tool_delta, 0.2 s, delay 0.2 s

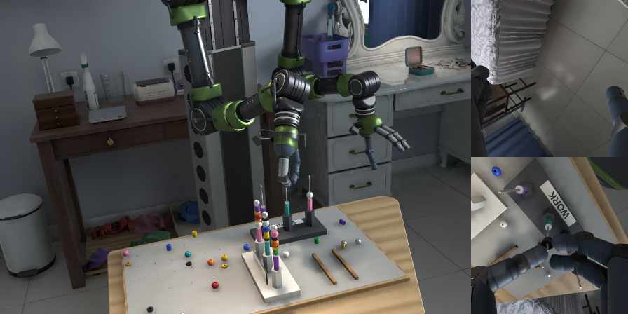R 85 519 1104, 0 100 0, 30 0 95, 2, tips 0 -10 130, 12 11 131, -12 6 130. L 420 602 1430, 38 76 -53, -40 65 64, 126, tips 0 75 145, 12 -74 147, -12 -74 147. Base. Camera 670, -3 37 93, 100 9 0

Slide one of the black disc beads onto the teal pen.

R500499543500500500499t500502499i500496498m500500500 L500500500500500500500 B500500500
